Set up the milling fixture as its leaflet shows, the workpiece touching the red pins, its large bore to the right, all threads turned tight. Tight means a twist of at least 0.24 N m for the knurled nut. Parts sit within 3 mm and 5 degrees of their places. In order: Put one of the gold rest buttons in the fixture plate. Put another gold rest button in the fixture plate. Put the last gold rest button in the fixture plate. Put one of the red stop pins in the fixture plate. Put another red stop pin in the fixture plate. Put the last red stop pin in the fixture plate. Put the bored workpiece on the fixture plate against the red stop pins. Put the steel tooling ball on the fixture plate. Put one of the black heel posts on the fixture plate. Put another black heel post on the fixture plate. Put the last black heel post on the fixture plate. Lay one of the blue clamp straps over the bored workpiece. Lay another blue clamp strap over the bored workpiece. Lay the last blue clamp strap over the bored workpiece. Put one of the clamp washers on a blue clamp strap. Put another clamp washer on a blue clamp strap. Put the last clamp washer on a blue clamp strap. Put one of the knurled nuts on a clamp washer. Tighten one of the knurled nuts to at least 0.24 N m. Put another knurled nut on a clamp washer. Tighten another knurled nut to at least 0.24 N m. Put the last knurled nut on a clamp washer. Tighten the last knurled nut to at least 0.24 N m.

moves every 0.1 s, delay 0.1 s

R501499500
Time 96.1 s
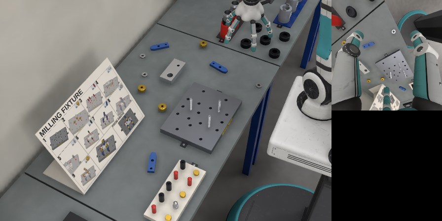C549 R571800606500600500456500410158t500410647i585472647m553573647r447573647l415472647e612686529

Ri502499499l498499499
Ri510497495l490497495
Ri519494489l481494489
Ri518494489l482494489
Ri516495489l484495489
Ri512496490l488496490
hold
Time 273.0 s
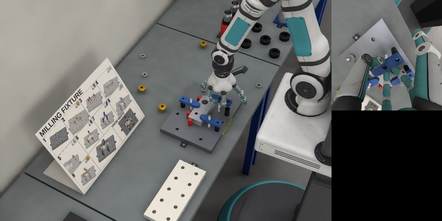C549 R546847564503600503450504414023t500480646i589471645m512515645r488516645l405469643e581692538

R501505500
R501504500
R501504500
R501504500
R501504500
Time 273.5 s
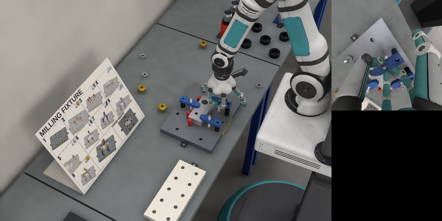C549 R546850564503600503450504414023t500480646i589471645m512515645r488516645l405469643e578694540

R501505500
R501505500
R501504501
R501504501
R501504500
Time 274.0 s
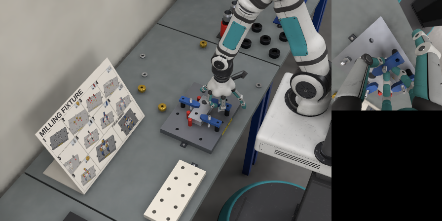C549 R546853564503600503450504414023t500480646i589471645m512515645r488516645l405469643e575696542

R501503500
hold
hold
R501499500
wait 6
Rm501482492r498484493
Rt500518490m499488495r500489496l497499498
Rt500505498m500496499r500496499l499500499
Rt500499500m501500500r500501500l499500500
Rm501500500r499500500
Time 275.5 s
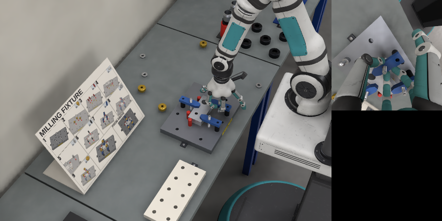C549 R545854564502600503450504414024t500479646i589471645m512516645r488516645l406469644e574696542

Rm501501500r499501500l498499499
Rt500500499
Rt500497499i504499498m503503500r497503500l497499498
Rm503503500r496503500l497499498
Rt500497500
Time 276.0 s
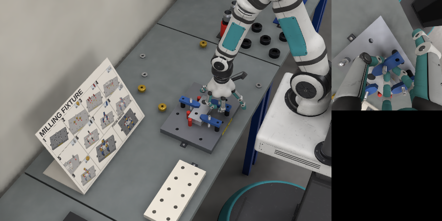C549 R545854564503600503450504414030t500476646i591471644m513518646r487518645l405469643e574696542

Ri510496495r499501501l493498495
Rt500499501i512496493m501502501r500501501l489496492
R502496500498500502500i513495491r500501501l491497493
R502490501497500503500i509497493l488496490
R501479501t500499500i509497492r499501500
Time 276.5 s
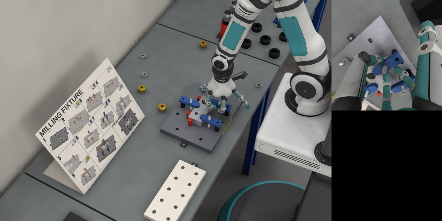C549 R546853564501600501450502414036t500473646i605466636m516521646r485521646l397466638e575696542

R501473500499500501500l492497493
R502481499l493498494
R502494500i502499498l496499496
R500502501l497499497
R500503501
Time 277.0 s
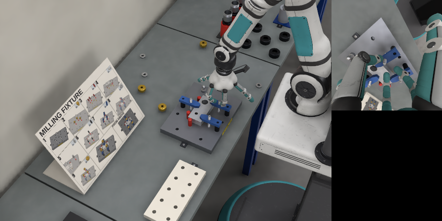C549 R546845564499600500450500413038t500473646i612464630m516521647r484522646l389464631e584691538

R501502500
Ri501500500
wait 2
Rm501501501r500501501
Rt500490504m507509504r494509504
Rt500473506m519526506r482525506
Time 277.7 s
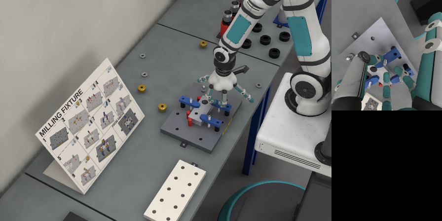C549 R546846564499600500450500413038t500473646i613463629m516522647r484522646l388463629e583692538

Rt500452503m528540502r474537503
Rt500451498m530541497r473537499
Rt500465495m522530494r478531494
Rt500481495
Rt500490497
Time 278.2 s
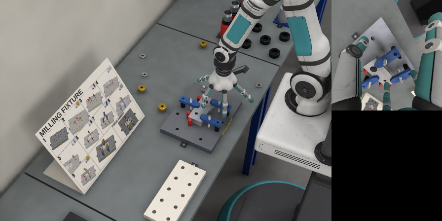C549 R546846564499600500450500413145t500418649i613463629m548566650r454563650l388463629e583692538

hold
hold
R502499503t500508500m499499499r501498500
R504499506t500513500m497496499r503495500
R507499511t500513500m495493500r505492500
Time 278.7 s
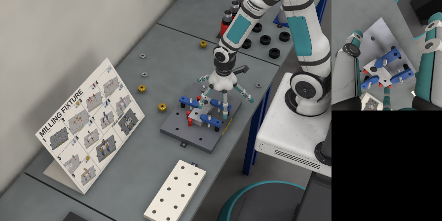C549 R546846564499600500450500413158t500410647i613463629m553572647r448572646l388463629e583692538

R511500515t500510500m494492500r506492500
R515500521t500507500m494492500r506491500
R518499525t500505500m494491500r506491500
R520499526t500504500m493491500r507491500
R521500525501501499500t500505500m493491500r507491500
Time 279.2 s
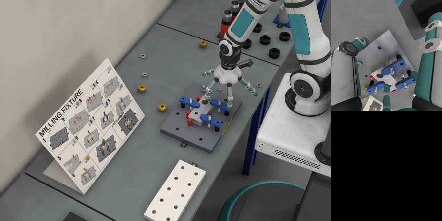C549 R552846573499600500450499413132t500427647i613463629m544561647r456560647l388463629e585692543

R523500525t500506500m493491500r507491500
R523499524t500507500m493491500r507491500
R524499523500501500500t500507500m493490500r507490500
R525500522t500508500m493490500r507490500
R526501521t500508500m493490500r507490500
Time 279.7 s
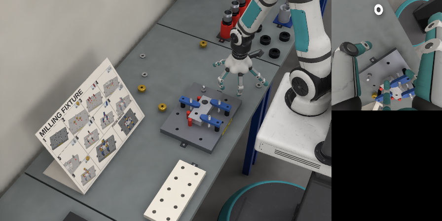C549 R564846586500600500449500414104t500435647i613463629m534547647r466546647l388463629e590693549

R527502520t500508500m493490499r507490498
R527504519t500508499m493490494r507490493
R527506518t500509500m493490491r507490490
R527509516501501500500t500510500m493491488r506491488
R527513515t500511497m494492491r506492492
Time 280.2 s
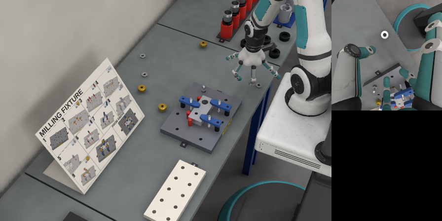C549 R578848597499600500448499414071t500448646i613463629m523532642r477531641l388463629e596694555

R524518513t500512492m495493494r502497495
R521522510500501499500t500511490m498497498r502497499
R516524506t500511489m498497499r502497499
R510525504t500510493
R505522502t500506498m498498499r501499499
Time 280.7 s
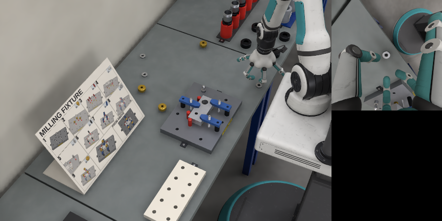C549 R590859603499600500447499415046t500465637i613463629m517523633r483523633l388463629e599701568

R502517500t500503500i497501503m496494497r504495497l503501503
R501511500t500496500i499500500m500499500r501499500l499500500
R501507499t500500499
R501504499t500503498i501500499m501502501
R500502499t500504499i504499496
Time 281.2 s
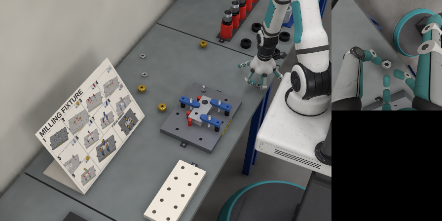C549 R592867604500600500447500415038t500469634i610464632m515520632r485520632l388464630e598707576

Ri504499496
Rt500501500
Ri504499496
Ri504499496
hold
Ri504498496
hold
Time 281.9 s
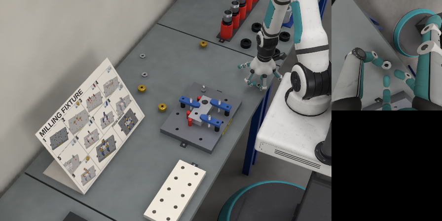C549 R592868604500600500447500415036t500473632i611465631m515521632r485521632l388464630e598708576

Ri503499497
Ri500500499
hold
Ri501500499
Ri504499496
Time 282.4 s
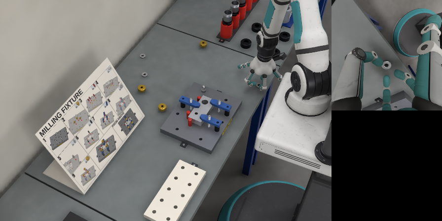C549 R592868604500600500447500415036t500473632i610464632m515521632r485521632l388464630e598708576

R500501499i504499496
R499505499
R499509499500501500500i503499497
R500510500
R500508500
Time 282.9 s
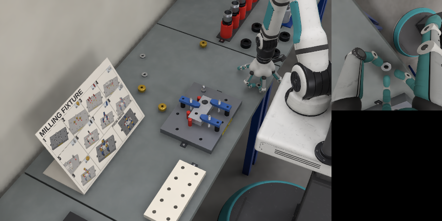C549 R591871604500600500446500416036t500473632i611464631m515521632r485521632l388464630e597709578

R500505500
R500503499
hold
hold
Rt500502500i501499499m499499500r501499500
Rt500505500m498496500r503496500
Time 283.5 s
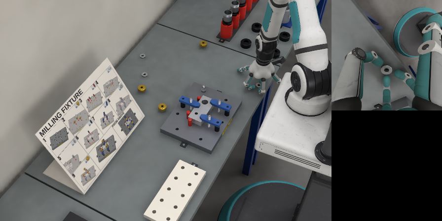C549 R591873604500600500446500416036t500473632i611464631m515521632r485521632l388464630e597712580

hold
Rt500504500i501500499m497496500r503496500
Rt500504500m497496500r503496500
Rt500504500r503496500
Rt500504500m497496500r503496500
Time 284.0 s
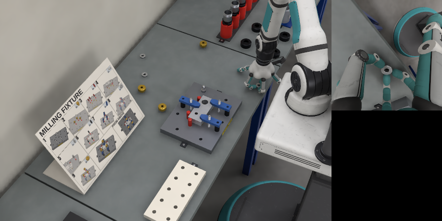C549 R591873604500600500446500416024t500480633i611464631m512516632r488516633l388464630e597712580

Rt500499500m499498500r500501500
Rt500502498m499499498r501498498
Rt500505496i499500501m497497496r503496496l502501502
Rt500507495i495501504m496496496r504494496l506502505
Rt500505497i493502506m497497498r503496497l508503507
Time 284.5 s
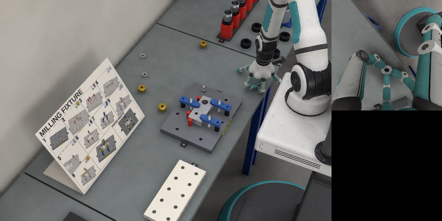C549 R591873604500600500446500416021t500481632i610464632m511515632r489515632l389464631e597712580

Rt500505497i493502506r503495497l507502506
Ri494502505m497497498l506502505
Rl507502505
R501499499i497501502m497496497
R501495499t500506496
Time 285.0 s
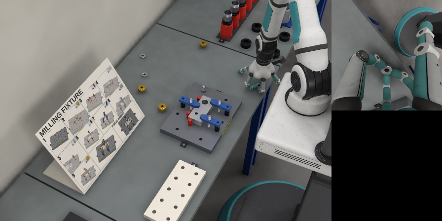C549 R591873604500600501446500416020t500481632i602467639m511514632r489515632l394466636e597712580

R500489499l506502505
R499479498i501500500l506502504
R496469496l506502503
R490462490500501500500l503501502
R483461484i501500500l503501502
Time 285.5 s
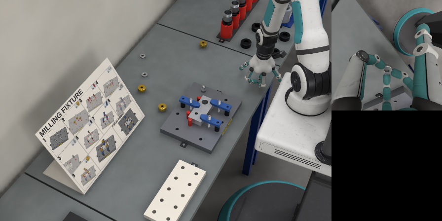C549 R590862603500600500446500416020t500482632i599468641m511514632r489515632l404469642e598705573

R476466477i498501501l505501502
R470472473499501500500i498501501l502501501
R467479470i500500499l502500501
R465485469t500505497l503501501
R464491468500501501500l503501501
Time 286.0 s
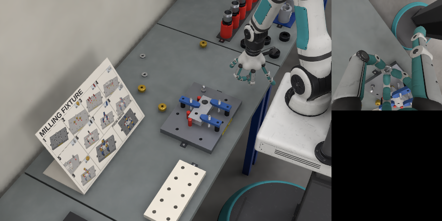C549 R575847590500600500445501417020t500482632i594470644m511514632r489515632l407470643e595693552

R463494467
R463497467499501501500r503495496l501501501
R463499467
R464500468499501501500
R467502471
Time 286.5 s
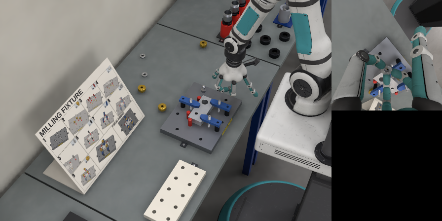C549 R554845572500600501443501418020t500481632i595469643m511514632r489514632l410471645e588691541

R477507479
R487511489499501500500
R495510496
R499506499500500501500
R501503500
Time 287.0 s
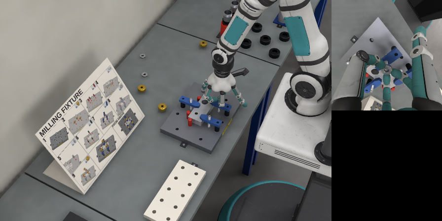C549 R545849564501600500442501418020t500481632i595469643m511514632r489514632l410471645e580693540

hold
hold
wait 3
R502499501
hold
R501499501
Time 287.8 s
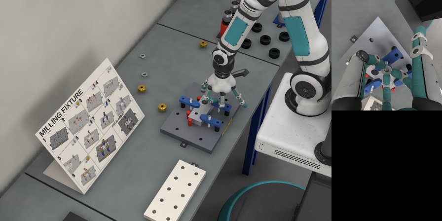C549 R545849564500600501442500418020t500481632i595469643m511514632r489514632l410471645e579694540

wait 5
R501500500
R501501501
R501502501
R501503501
R501504501
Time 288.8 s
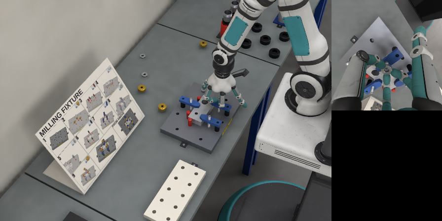C549 R545850565500600501442500418020t500481632i595469643m511514632r489514632l410471645e579694541

R501504500
R501504500
R501505500
R501504500
R501504500
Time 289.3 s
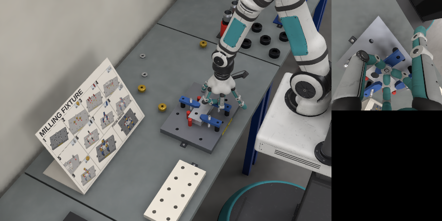C549 R545852565500600501442500418020t500481632i595469643m511514632r489514632l410471645e577695543

R501504500
R501504500
R501503500
Rt500506496i505498497m496497497r503495498l500500499
hold
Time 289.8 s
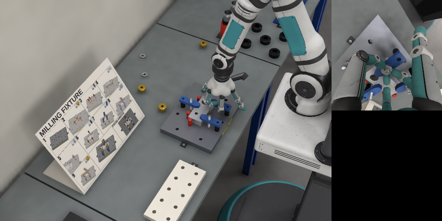C549 R545855565500600500442500418020t500481632i595469643m511514632r489514632l410471645e574697544

hold
Rt500503498i501500499m498498498r502497498l500499500
Rt500499500i497501502m500499500r500500499l500500501
Rm501500500
Rt500499500m501501500r500501499
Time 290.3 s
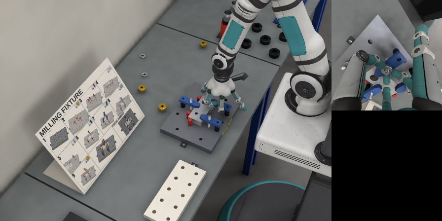C549 R545855565500600501442500418021t500481632i596469643m511515632r489515633l410471645e574697544

Rr499501500
Rt500499500i502499499m501502500r499502500l499500499
Rt500495500i505499497m503505500r496505500l495498497
Rt500493500i510497493l488496493
Rt500495500i514496490l482494489
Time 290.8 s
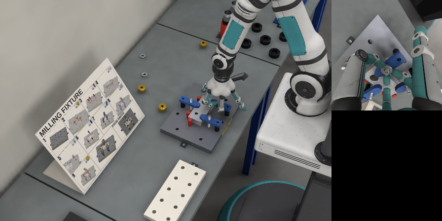C549 R545855565500600501442500418026t500478632i596469643m512517632r487517632l410471645e574697544

Rt500498500i510496492l483494488
R501496500i505498496
R501490500i504499497l493498494
R496484504499499500500i504499497m501501500r500501500l496499496
R486479512499497500500i504499496
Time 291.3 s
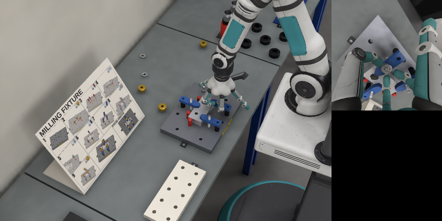C549 R545853565500600501442500418035t500474632i607465635m515520632r485521632l390464632e576696543

R474482521500496500500i504499496
R464490528500494500500i504498496
R459498532500494500500
R457500534500494500500i502499498
R457500533500493500500
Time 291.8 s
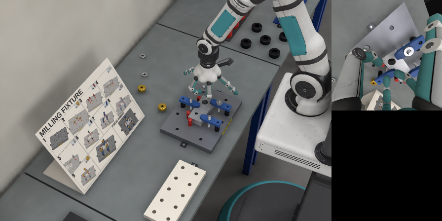C549 R530847577500600500450500414037t500474632i612463630m515521632r485522632l388464629e574698545

R457499533500493501500
R458499533501494501500
R458499533501494501500
R457499533500493501500
R457499533500493500500
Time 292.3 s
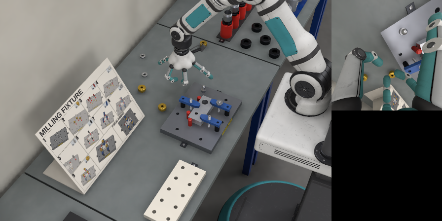C549 R506847595500600500461500408037t500474632i613463629m515521632r485522632l388464629e562709554

R458500533501494500500
R458502533501494501500
R458506532500494501500
R459513531500494501500
R464522528501493501500
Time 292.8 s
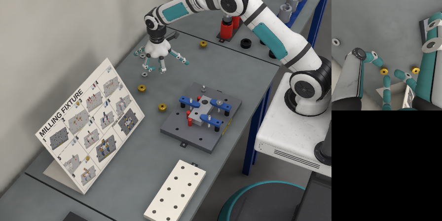C549 R482848613501600499472500404037t500474632i613463629m515521632r485522632l388464629e550728564

R471533523501493501500
R481536515500495501500
R491533507500497501500
R498523502501498502500
R501512500
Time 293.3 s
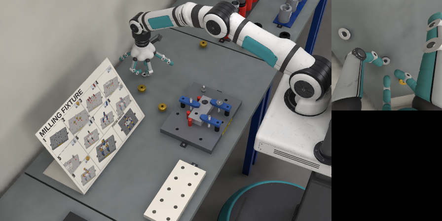C549 R469864624501600499482499402037t500474632i613463629m515521632r485522632l388464629e542756570

R501504500
hold
hold
hold
hold
hold
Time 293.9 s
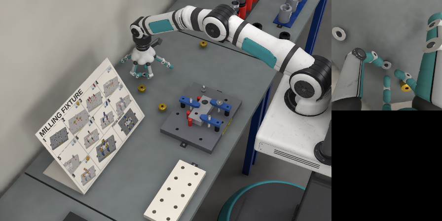C549 R468868624500600500483500401037t500474632i613463629m515521632r485522632l388464629e541757570

R500503500
R500507500
R500510500
R501509500
R501507499
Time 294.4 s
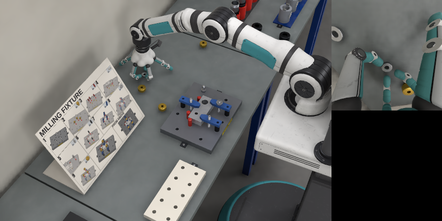C549 R468872624500600500483500401037t500474632i613463629m515521632r485522632l388464629e541760571

R501503500500500500500
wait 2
Rt500501500m499499500r500499500
Rt500505500m497497500r502496500
hold
Rt500504500m498497500r503496500
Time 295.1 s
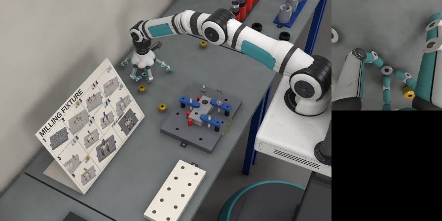C549 R468873624500600500483500401034t500475632i613463629m515520632r485521632l388464629e541762571

Rt500504500m498496500r503496500
Rt500504500m498496500
Rt500504500m497496500r503496500
Rt500499500m499499500r503496500
Rt500500499r501500500
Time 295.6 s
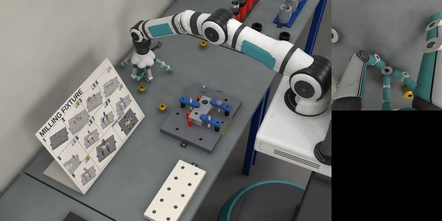C549 R468873624500600500483500401022t500481632i613463629m512516633r489515633l388464629e541762571

Rt500503498i498501502m498498498r501499498l502500502
Rt500506496i494502505m497496497r502498497l504501504
Rt500505497m498497497l506502505
Ri494502505l506502505
Rt500504498i494502505m498497498l506502505
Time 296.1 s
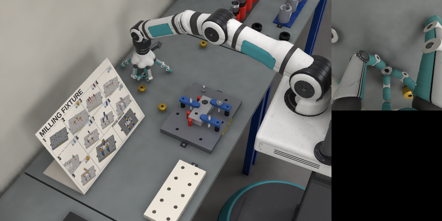C549 R468873624500600500483500401021t500482631i609465632m511515632r489515632l391464632e541762571

Ri494502505r502497498l506502505
Ri494502505l506502505
Rt500505497i494502505m497496497r503496497l506502505
R501499499i494502505m497495497l506502505
R501495499
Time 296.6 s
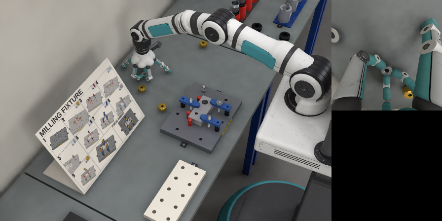C549 R468873624500600500483500401021t500482632i606466635m511515632r489515632l394466635e541762571

R501490499t500505497i494502505r504496497
R503478498500498500500
R505466495500496500500
R511459488500495500500
R518459481500494500500
